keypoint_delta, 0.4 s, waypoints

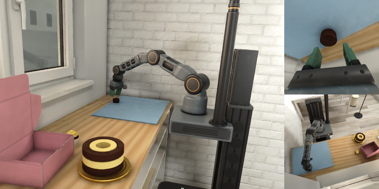R -183 398 1659, -15 98 12, -61 0 -79, 60. Base. Camera 475, 1 23 97, 100 -5 0

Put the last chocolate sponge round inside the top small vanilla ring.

R498508510502499500499500502 B500500500
